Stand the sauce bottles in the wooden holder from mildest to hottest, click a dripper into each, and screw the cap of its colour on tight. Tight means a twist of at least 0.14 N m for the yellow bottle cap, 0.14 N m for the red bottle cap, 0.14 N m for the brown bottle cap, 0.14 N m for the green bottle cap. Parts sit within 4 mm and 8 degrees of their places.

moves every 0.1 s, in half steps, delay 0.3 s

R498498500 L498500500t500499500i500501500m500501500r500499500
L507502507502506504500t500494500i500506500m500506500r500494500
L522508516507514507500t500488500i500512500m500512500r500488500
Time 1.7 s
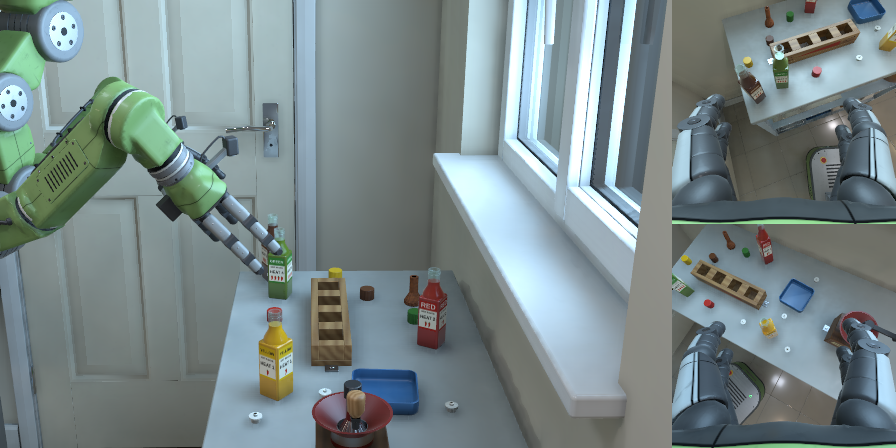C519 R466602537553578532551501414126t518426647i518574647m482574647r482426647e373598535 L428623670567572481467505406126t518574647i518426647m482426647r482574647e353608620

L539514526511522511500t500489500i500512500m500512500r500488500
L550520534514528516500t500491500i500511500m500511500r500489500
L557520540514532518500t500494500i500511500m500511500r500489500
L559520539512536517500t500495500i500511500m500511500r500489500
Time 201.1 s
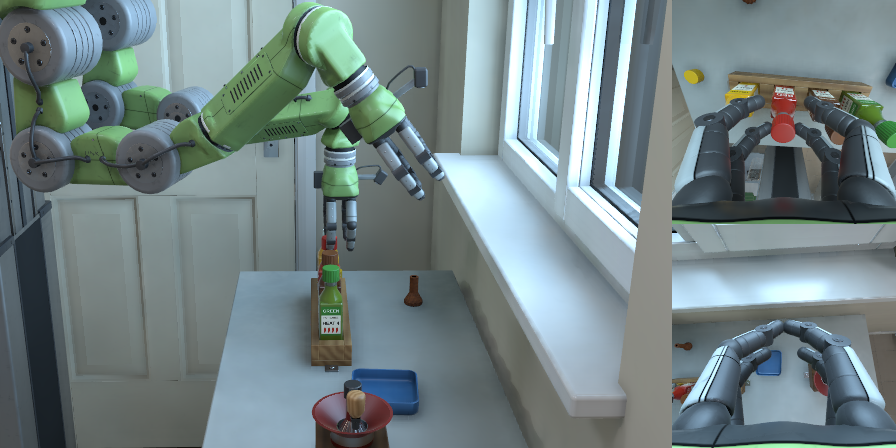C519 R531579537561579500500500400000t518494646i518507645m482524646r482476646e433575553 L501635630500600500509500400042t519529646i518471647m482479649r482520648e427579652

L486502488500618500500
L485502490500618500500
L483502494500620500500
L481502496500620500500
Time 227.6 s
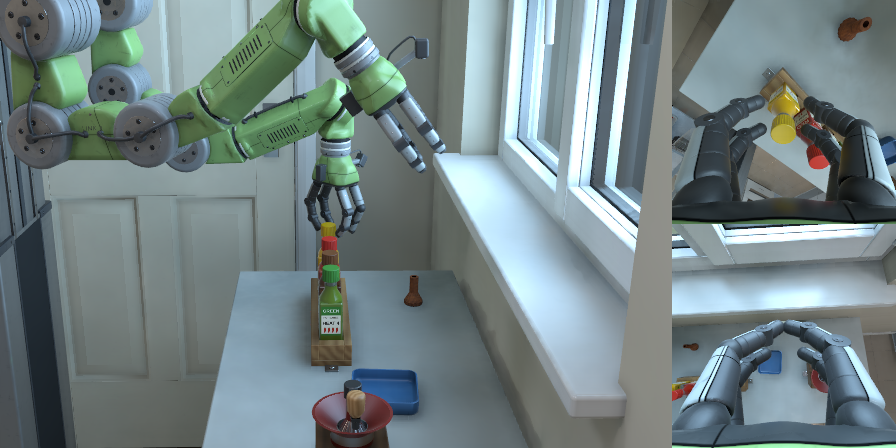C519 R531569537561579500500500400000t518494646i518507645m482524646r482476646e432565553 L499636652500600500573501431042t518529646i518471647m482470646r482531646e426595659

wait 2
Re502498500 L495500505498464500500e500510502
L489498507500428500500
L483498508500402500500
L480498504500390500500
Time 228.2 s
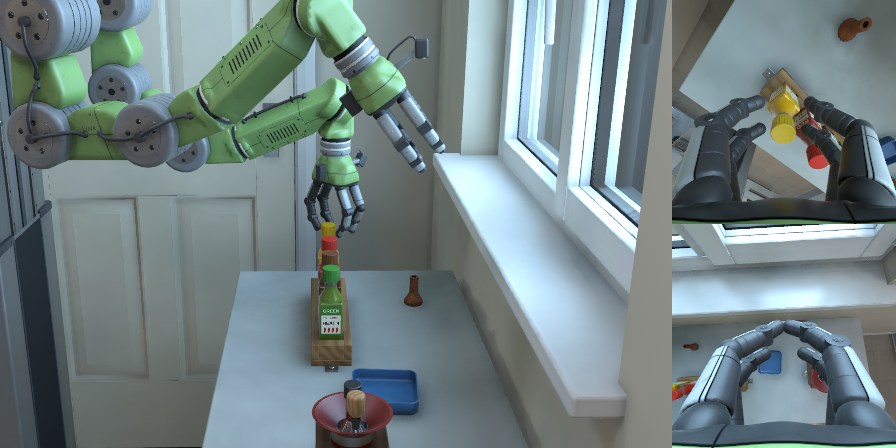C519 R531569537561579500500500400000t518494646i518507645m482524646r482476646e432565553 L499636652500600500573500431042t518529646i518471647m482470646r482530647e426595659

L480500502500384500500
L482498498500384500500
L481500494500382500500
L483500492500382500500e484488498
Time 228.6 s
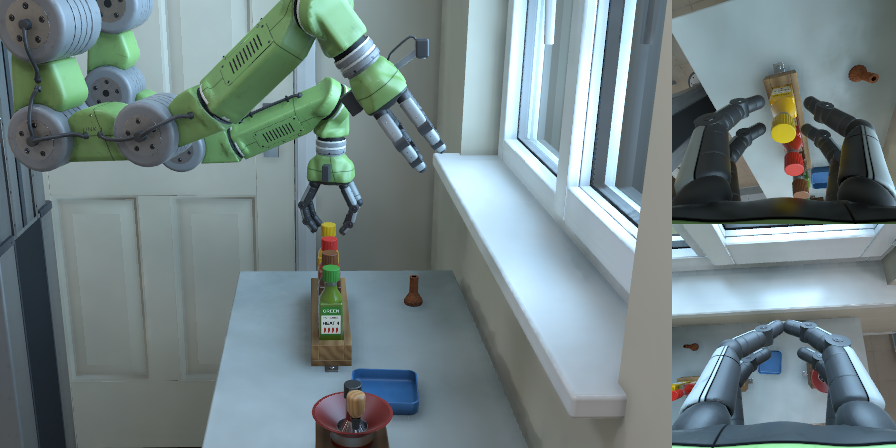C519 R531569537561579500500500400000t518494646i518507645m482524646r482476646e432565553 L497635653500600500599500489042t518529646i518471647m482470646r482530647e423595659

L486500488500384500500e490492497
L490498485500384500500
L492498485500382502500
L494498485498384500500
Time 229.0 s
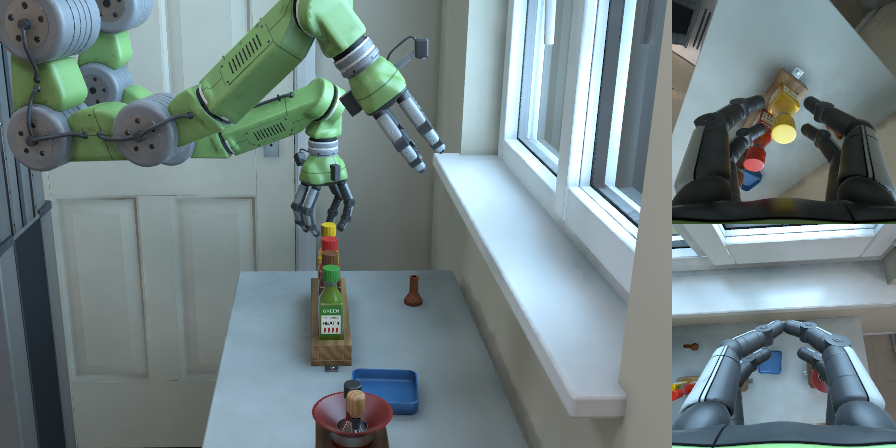C519 R531569537561579500500500400000t518494646i518507645m482524646r482476646e432564553 L493636652500600500573500568042t518529646i518471647m482470646r482530647e418592659

L498498482500384500500
L502500484500382500500
L506498485500382500500
L510498487500382500500
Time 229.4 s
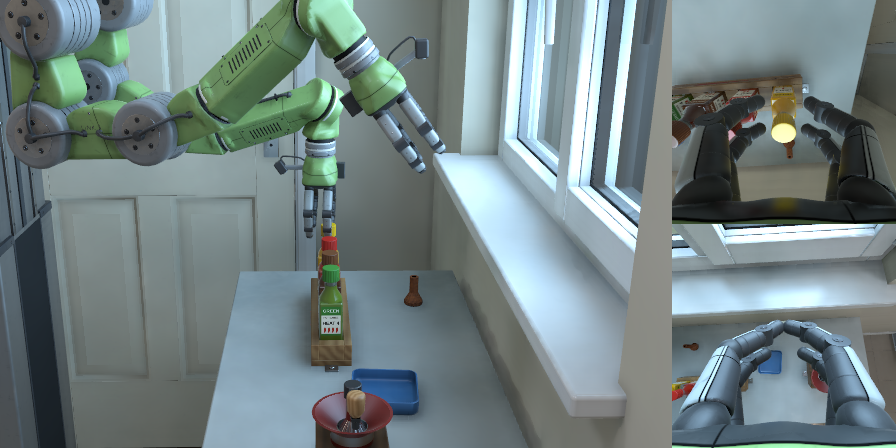C519 R531569537561579500500500400000t518494646i518507645m482524646r482476646e432564553 L492635649500600500498500600042t518529646i518471647m482470646r482530647e417589659

L513498490500384498500e514486496
L513498494500384498500e514490496
Re508508499 L514498496500384498500
L516498500500382500500
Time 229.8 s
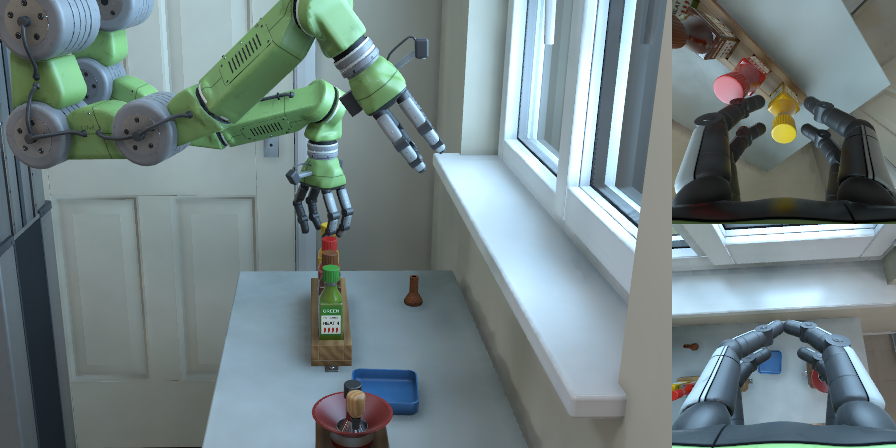C519 R531569537561579499500500400000t518494646i518507645m482524646r482476646e432564553 L493635646499600500423499564042t518529646i518471647m482470646r482530647e418583658

L515498504498384500500
L515498508500382498500
L512500513500382498500
L510498513500382498500
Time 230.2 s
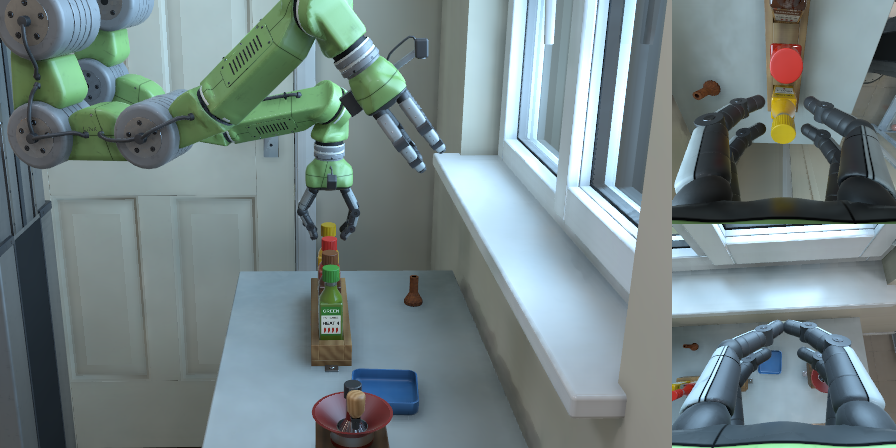C519 R531569537561579500500500400000t518494646i518507645m482524646r482476646e433565553 L497635645499600500401499485042t518529646i518471647m482470646r482530647e421581657

L506498515500384500500
L502498518500386500500
L500498518500396500500
L498498514500412500500e500492504
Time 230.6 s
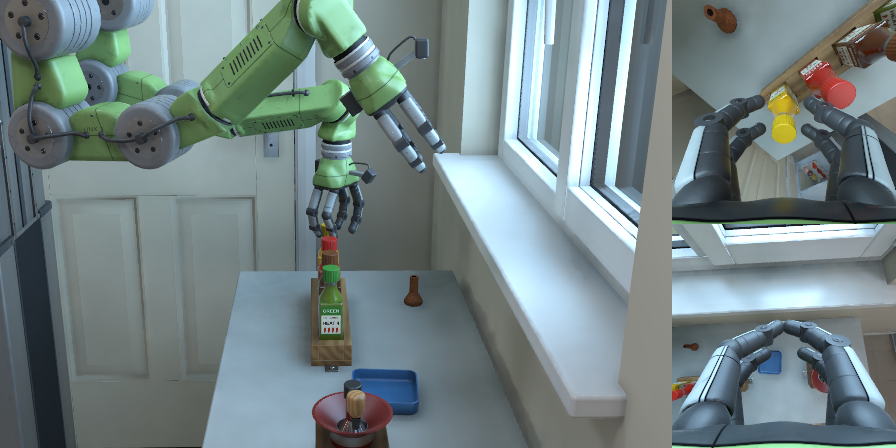C519 R531569537561579500500500400000t518494646i518507645m482524646r482476646e433565553 L500635647500600500447500415042t518529646i518471647m482470646r482530647e423576658

L497498508502446500500e500500502
hold
hold
hold
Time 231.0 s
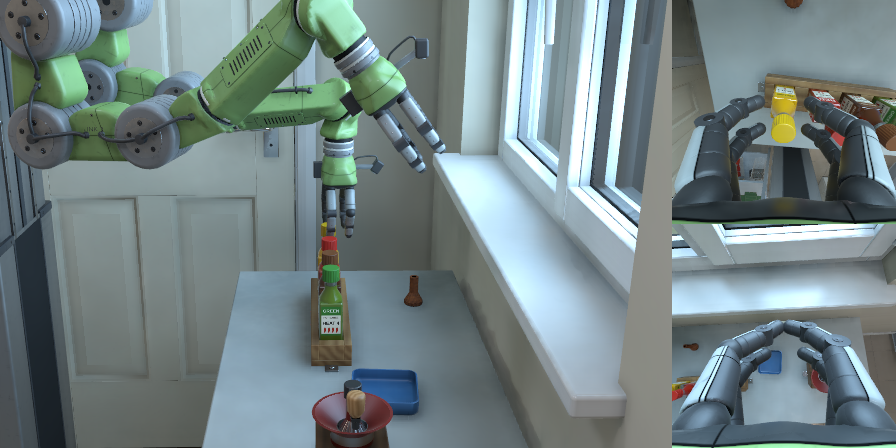C519 R531569537561579500500500400000t518494646i518507645m482524646r482476646e433565553 L501635650500600499519499402042t518529646i518471647m482470646r482530647e424572659

Lm500510501r500489501
Lm500512501r500488500
Lm500512500r500487500
Lm500514498r500486498
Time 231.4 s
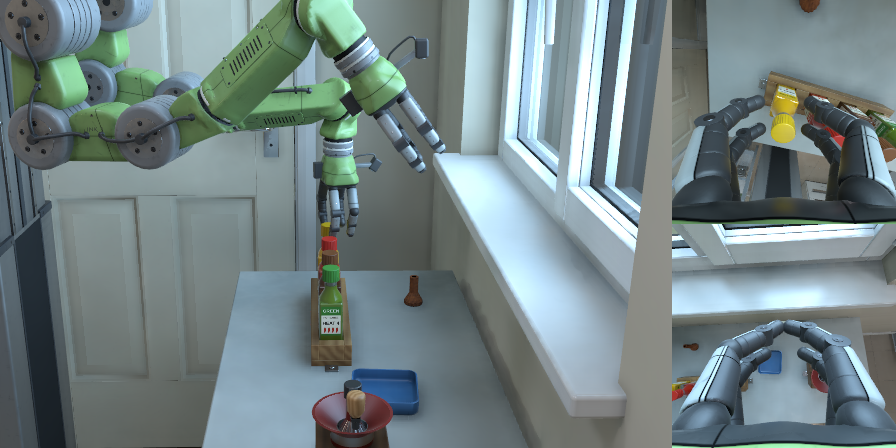C519 R531569537561579500500500400000t518494646i518507645m482524646r482476646e433565553 L500635650500600500528500404042t518529646i518471647m482470646r482529647e424573659

Lm500515497r500485497
hold
hold
hold
hold
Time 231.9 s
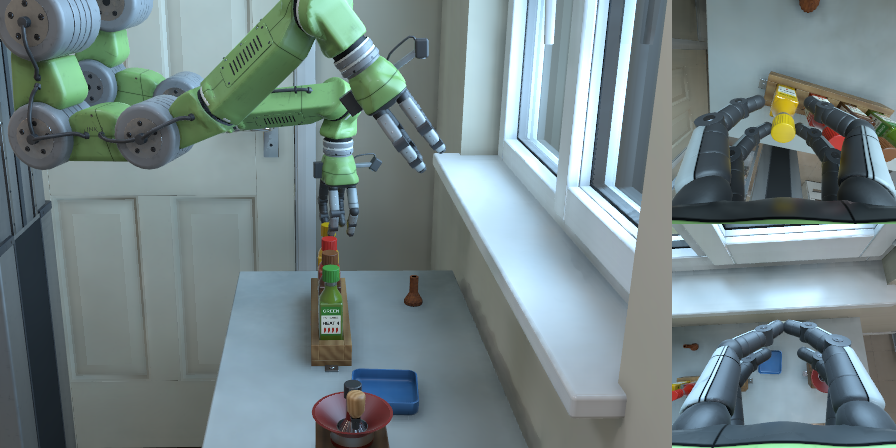C519 R531569537561579500500500400000t518494646i518507645m482524646r482476646e433565553 L501635650500600500528500404042t518529646i518471647m482479649r482520649e424573659

L497502494500536500500
L499502488500572500500
L496502486498598500500
L494502485498612500500
L490502485500618500500
L486500486500618498500
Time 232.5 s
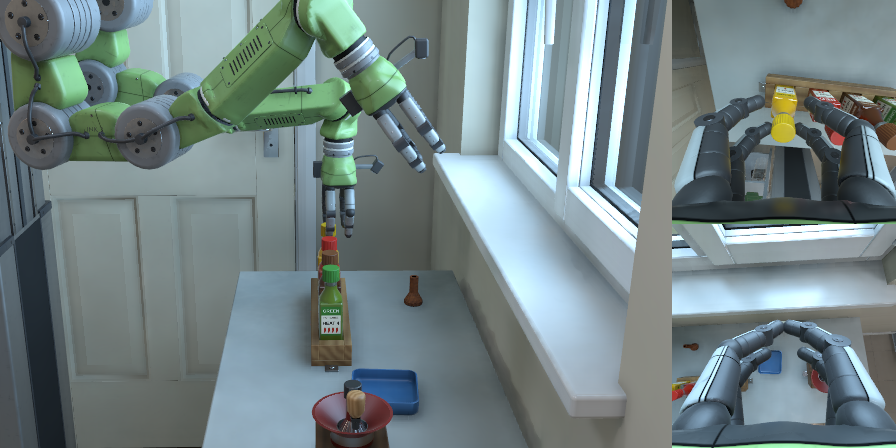C519 R531569537561579500500500400000t518494646i518507645m482524646r482476646e433565553 L501635649500600500503500400042t518529646i518471647m482479649r482520649e424573658

L483502490498618500500
L483502492498618500500
L481502496500620500500
L480502498500618500500
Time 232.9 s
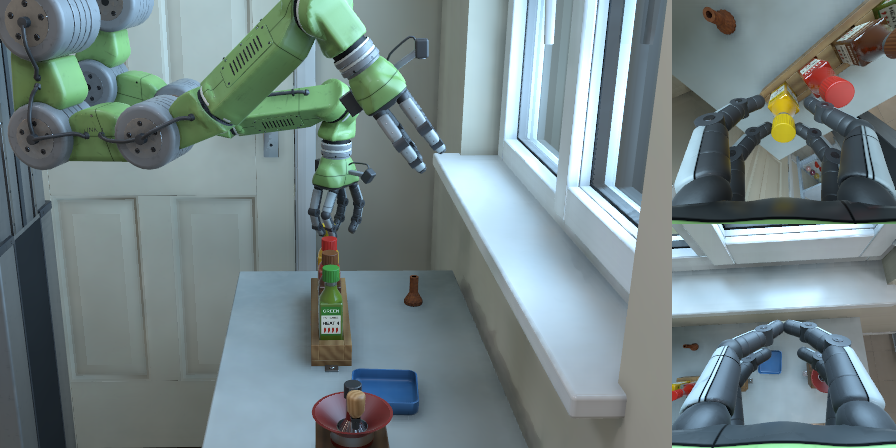C519 R531569537561579500500500400000t518494646i518507645m482524646r482476646e433565553 L499635646500600500429500430042t518529646i518471647m482480649r482520649e423576657

L480502504500618500500
L481502508500618500500
L483502510500618500500
L486502514500618502500
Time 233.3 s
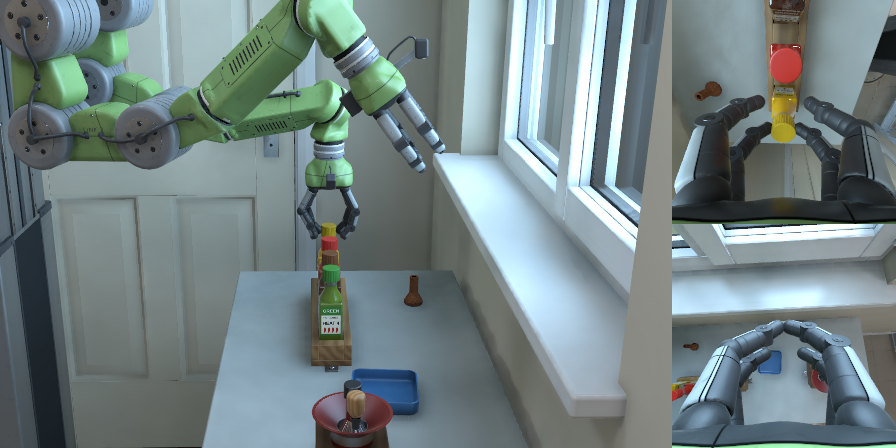C519 R531569537561579500500500400000t518494646i518507645m482524646r482476646e433565553 L496635644500600500400500507042t518529646i518471647m482480649r482520649e420580657

L490502515500618502500
L492502517500618500500
L496502519500618500500
L498502520500618502500
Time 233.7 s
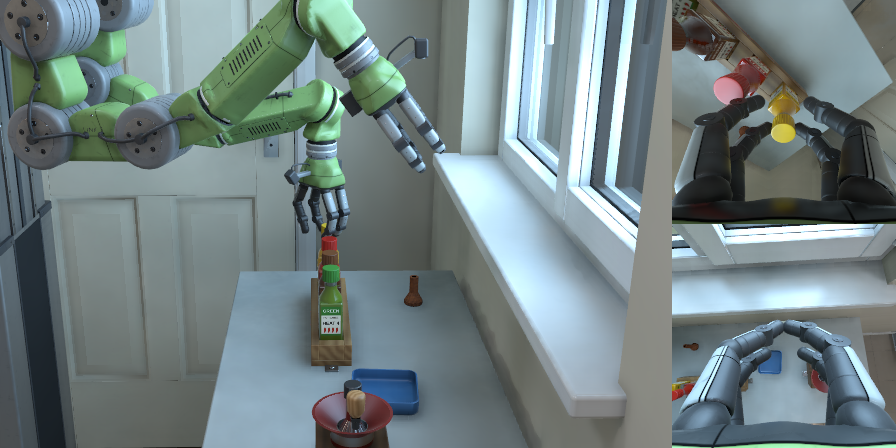C519 R531569537561579500500500400000t518494646i518507645m482524646r482476646e433565553 L493635646500600500440500580042t518529646i518471647m482480649r482520649e417584658

L502502518500620502500
L506502515500618500500
L512502513500618500500
L514502512500618500500
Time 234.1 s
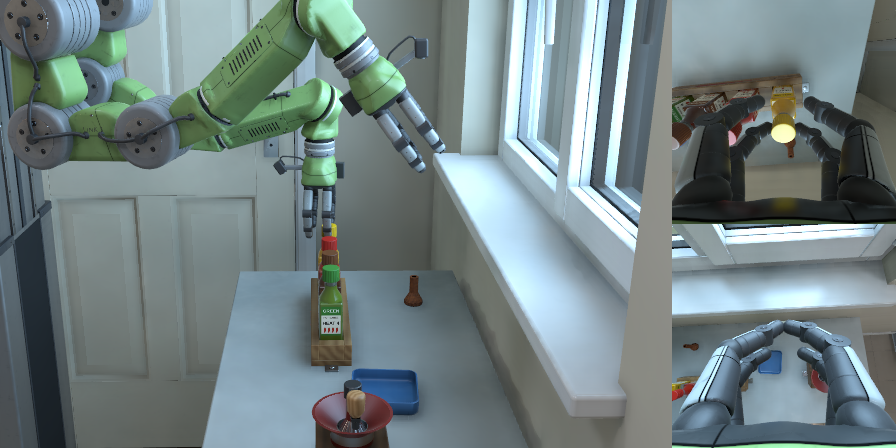C519 R531569537561579500500500400000t518494646i518507645m482524646r482476646e433565553 L492635650500600500521500598042t518529646i518471647m482480649r482520649e416587659

L515502508500618500500
L515502504500618500500
L516502500500616500500
L516502498500616500500
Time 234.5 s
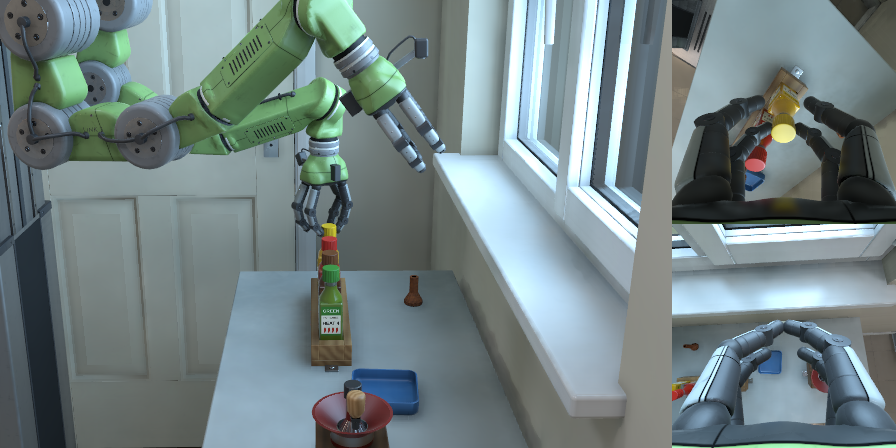C519 R531569537561579500500500400000t518494646i518507645m482524646r482476646e433565553 L494635653500600500588500548042t518529646i518471647m482480649r482520649e419590660

L513502494500606498500
L509502493500588498500
L503500496500554500500
L500500498500522500500
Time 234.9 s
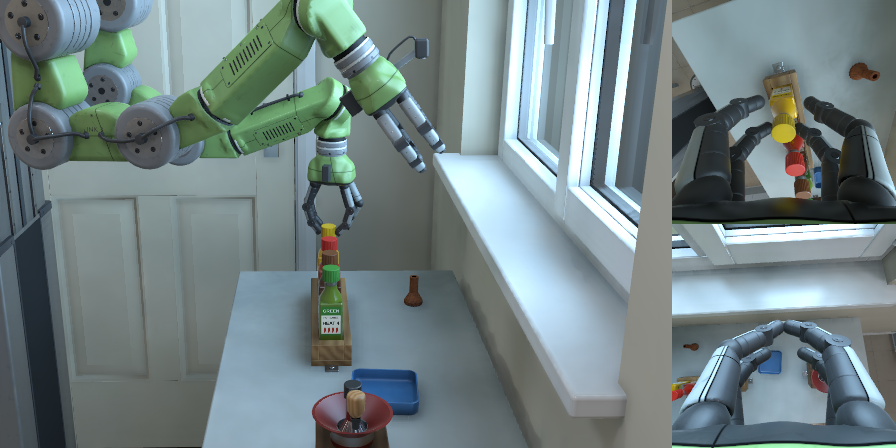C519 R531569537561579499500500400000t518494646i518507645m482524646r482476646e433565553 L498636653499600500594500466042t518529646i518471647m482480649r482520649e424592659

hold
hold
Lm500510497r500489497
Lm500504499r500496499
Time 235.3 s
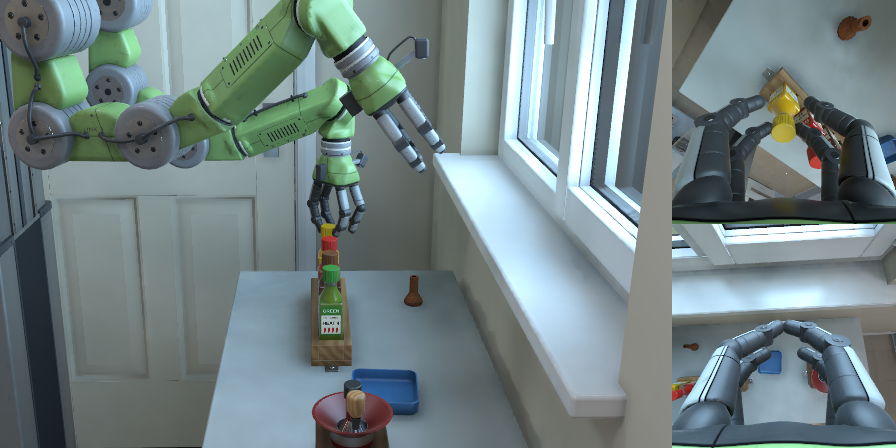C519 R531569537561579500500500400000t518494646i518507645m482524646r482476646e433565553 L499636652499600499571500430042t518529646i518471647m482480649r482520649e425594659

Lm500499500r500501500
Lt500502500i500498500m500499500r500501500
Lt500503500i500497500m500498500r500502500
Lt500504500i500496500m500498500r500502500
Lm500497500r500503500
Lt500499500i500499500m500497499r500503499
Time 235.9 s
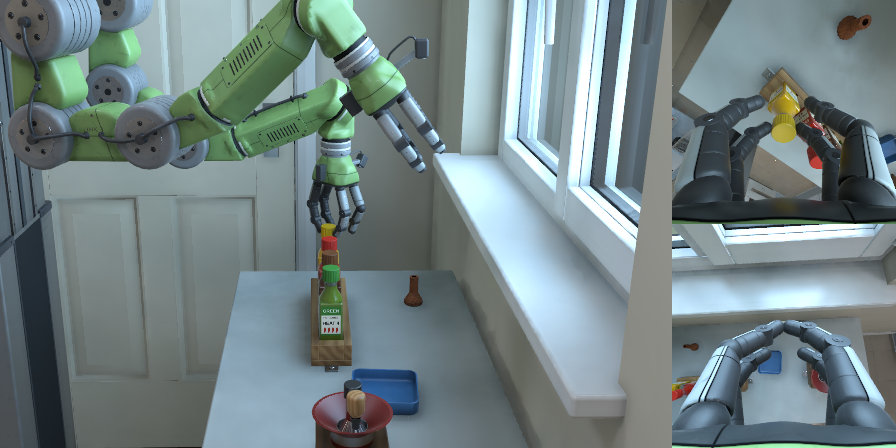C519 R531569537561579500500500400000t518494646i518507645m482524646r482476646e433565553 L499636652500600500572500430045t518531646i518470647m482478649r482522649e425594659

L498500500500494500500i500502500m500494498r500506498
L494500503498466500500t500496500i500504500m500494498r500506498
L489500505496434502500m500496499r500504499
L485500506494408503500
L482500504492394503500
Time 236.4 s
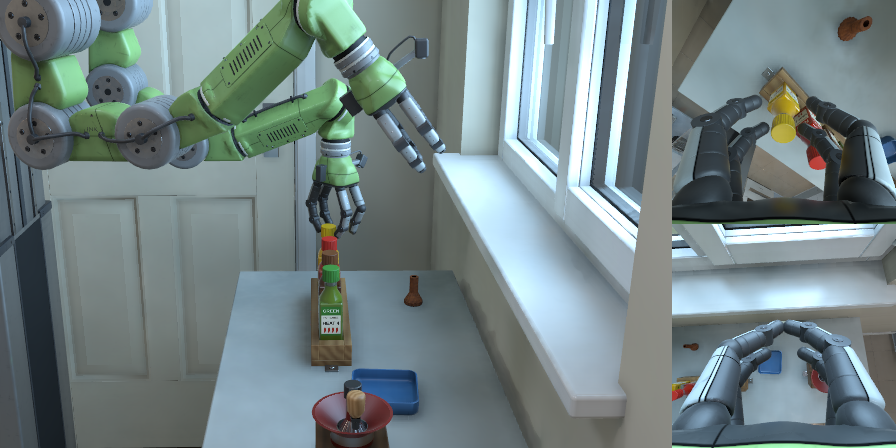C519 R531569537561579500500500400000t518494646i518507645m482524646r482476646e433565553 L499636652500600499574500433047t518531647i518468647m482473648r482527648e425594659

L482500500490390501500
L483500496490388499500
L485500494492388497500
L487500491492388497500m500501500
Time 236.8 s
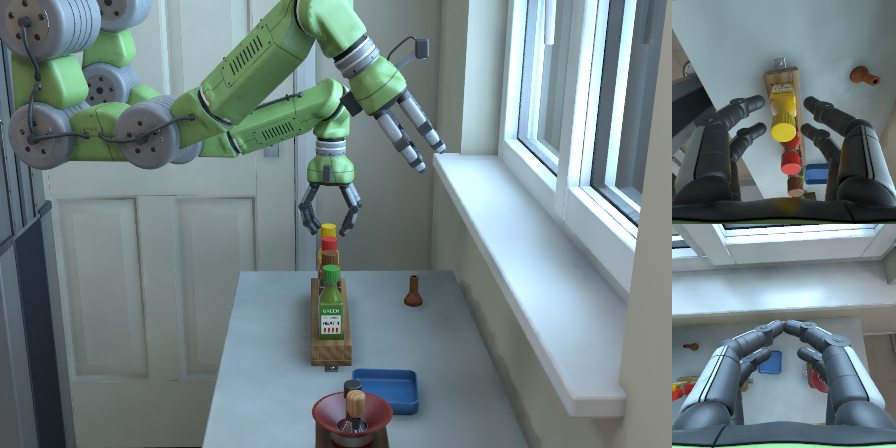C519 R531569537561579500500500400000t518494646i518507645m482524646r482476646e433565553 L496636653500600494600500495042t518529647i518471647m482470647r482529647e422592660

L489500491491388495500
L493500489493390493500
L495500489497388492500e469504496
L499500488499388492500e479504494
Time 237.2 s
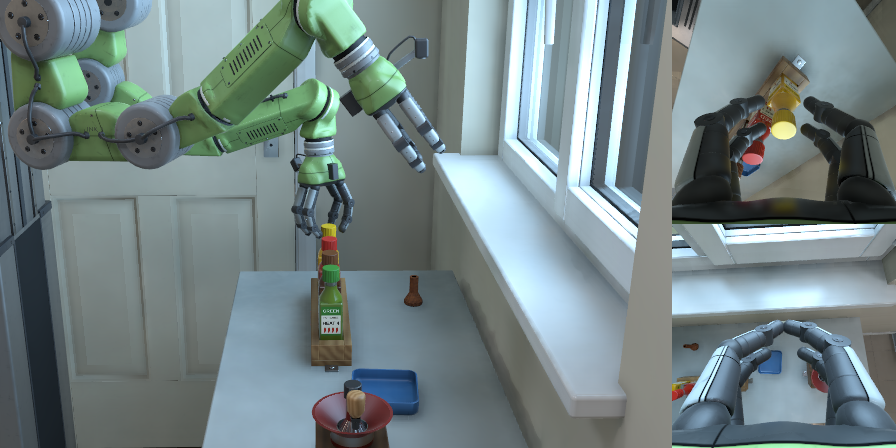C519 R531569537561579500500500400000t518494646i518507645m482524646r482476646e433565553 L494636651509599491572500570042t518529647i518471647m482471647r482529647e414591661

L501500490499388490500
L503500490501388490500
L503500492503388492500
L505500493505388491500
